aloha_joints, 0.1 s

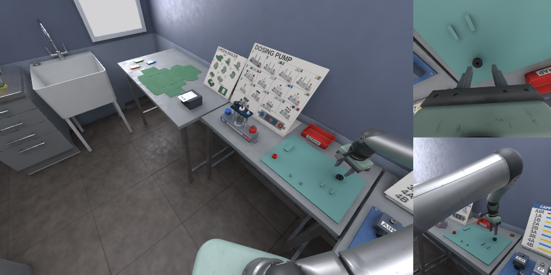R joints 65 59 54 88 -61 57 -114, 556 -334 67, 8 -12 -99, 85 53 0, 44. Torso joints 576. Base. Camera 9 169 729, 65 17 -74, 25 -97 0
[1.129, 1.035, 0.941, 1.534, -1.073, 0.995, -1.996, 0.40, 0.576, 0.000, 0.000, 0.000]

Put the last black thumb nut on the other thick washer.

[1.138, 1.063, 0.911, 1.530, -1.093, 0.963, -2.004, 0.40, 0.576, 0.000, 0.000, 0.000]
